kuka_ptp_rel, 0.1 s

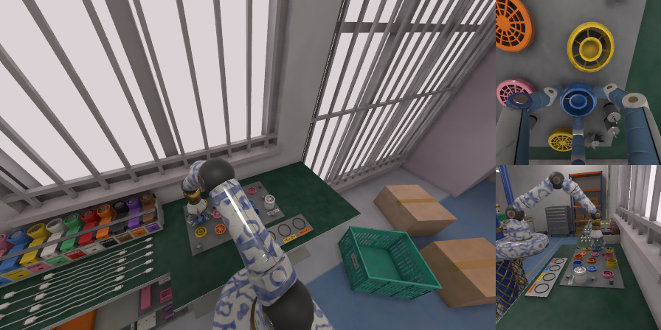R joints -11 53 6 86 -7 42 -40, 573 138 777, 0 0 -100, 50 87 0, 50, tips 0 -33 147, 28 16 147, -30 17 146. Torso joints 514. Base. Camera 18 116 1549, 70 -32 -63, -42 -91 0

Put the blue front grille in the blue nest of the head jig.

PTP_REL {A1 0.62, A2 -1.64, A3 0.13, A4 1.74, A5 0.03, A6 -0.08, A7 -0.41}
GRIP(35.5)
